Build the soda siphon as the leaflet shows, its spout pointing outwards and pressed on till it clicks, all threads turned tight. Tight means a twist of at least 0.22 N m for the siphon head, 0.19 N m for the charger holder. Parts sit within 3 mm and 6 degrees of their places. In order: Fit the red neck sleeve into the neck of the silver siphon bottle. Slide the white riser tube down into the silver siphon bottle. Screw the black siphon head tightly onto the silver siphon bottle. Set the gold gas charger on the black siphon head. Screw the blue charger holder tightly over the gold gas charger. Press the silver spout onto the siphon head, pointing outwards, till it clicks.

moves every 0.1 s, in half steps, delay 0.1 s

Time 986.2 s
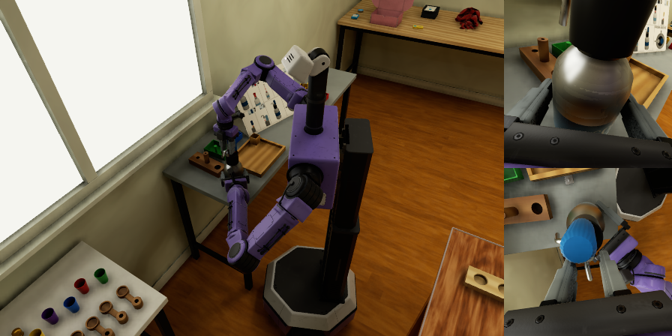C543 R460754545498600499585501447034e501697620 L463792553486526596599501514094e478763418

hold
hold
hold
R500502502
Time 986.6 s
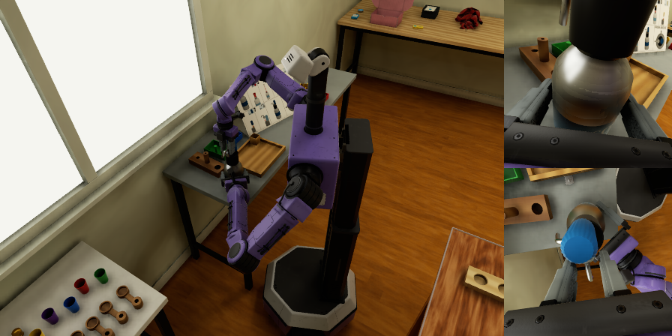C543 R460754545498600499585501447034e500697620 L463792553486526596599501514094e478763418

hold
hold
R500502500
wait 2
R500478500 L503494479
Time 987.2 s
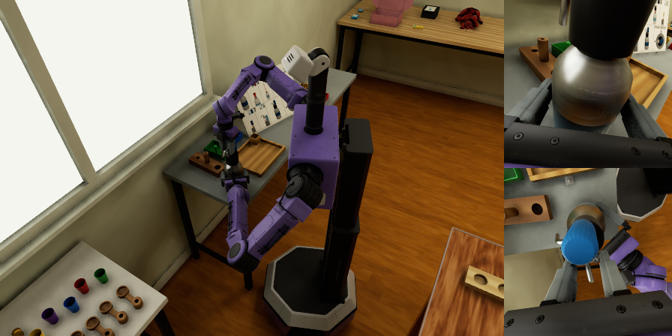C543 R460755546498600499585501447034e500697620 L463792553486526596599501514094e478763418

R502454500e508484499 L506488457
R502424500 L509480430
R502406500 L513478416500500498500
R502386500e518448485 L512476408495498495500
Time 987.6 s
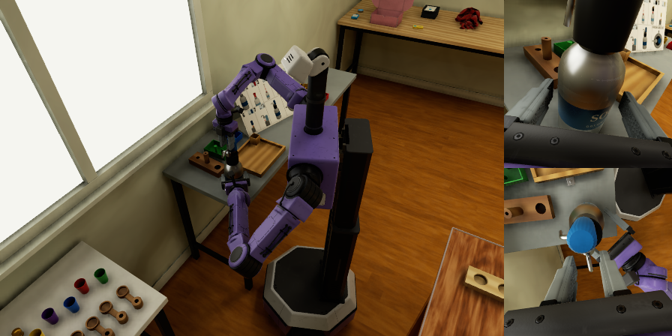C543 R460746546498600499585501447034e502695620 L464790545486526596599501514094e480760412

R502374500e520442481 L506476406489498491500
R502372500e521442477 L486480413475492481500e494388442
R500380500e521444473 L467484422462484471500e477370465
R500400500 L447484432449472462500e464370489
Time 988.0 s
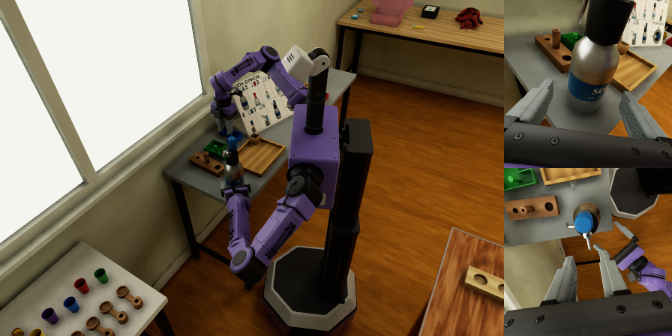C543 R460722546498600499585501447034e506683616 L463786527485539591598493519094e482741398

R500422500 L429482439438460462500e459382511
R500452502 L424476447437446466500e456404530
L425472453440434474500
L436468456448428485500
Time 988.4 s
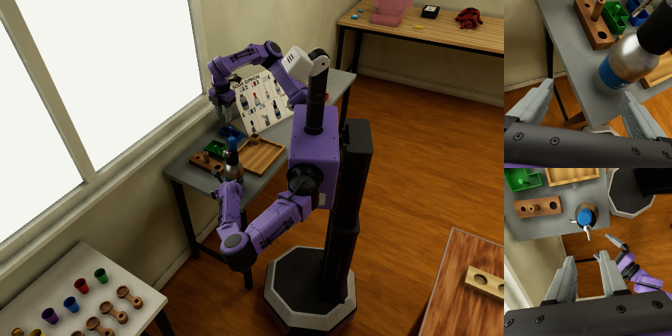C543 R460712546498600499585501447034e508678613 L452783519476567570588484545094e477727399

L444466455457428496500
R500500500 L461472453468438502500
L479484450479454507500
L491492461489472506500
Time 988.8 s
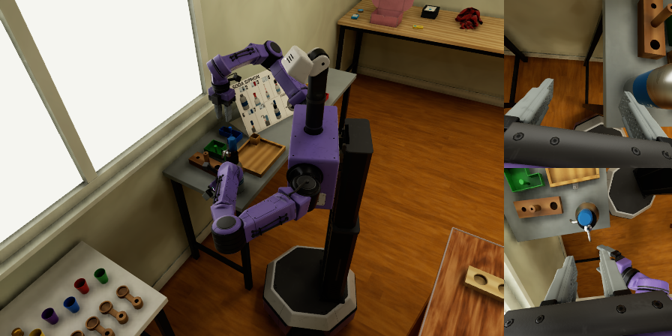C543 R460712546498600499585501447034e508678613 L443778510456582536561497580094e470716407

L497498478495486505500
hold
hold
L500500500
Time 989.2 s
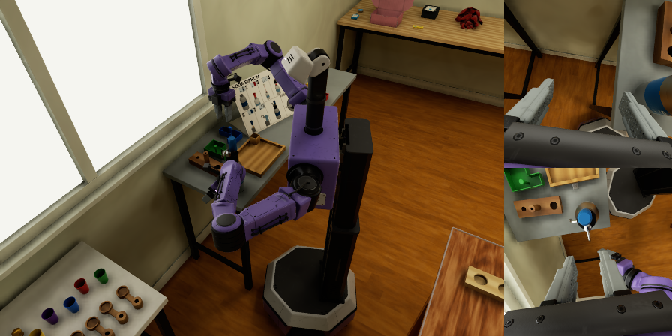C543 R460712546498600499585501447034e508678613 L443778507452582532556500583094e470715408

hold
hold
hold
hold
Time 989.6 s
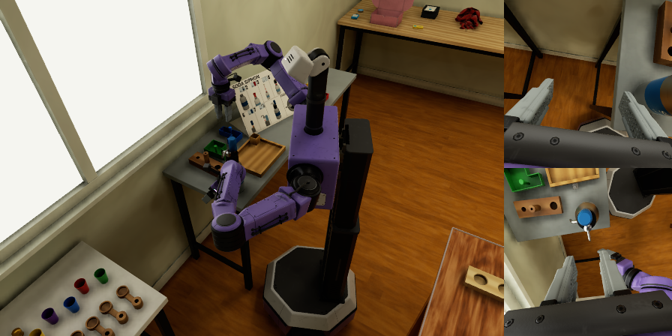C543 R460712546498600499585501447034e508678613 L443778507452582532556500583094e470715408

hold
hold
hold
hold
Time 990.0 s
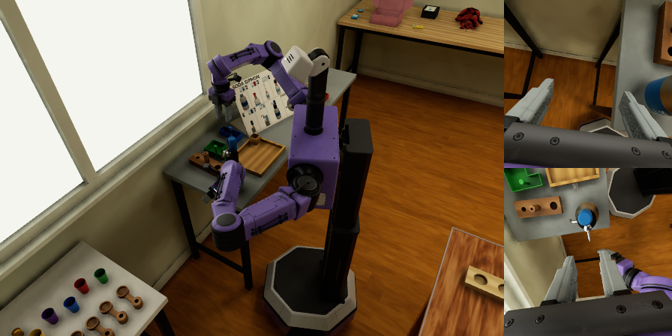C543 R460712546498600499585501447034e508678613 L443778507452582532556500583094e470715408

hold
hold
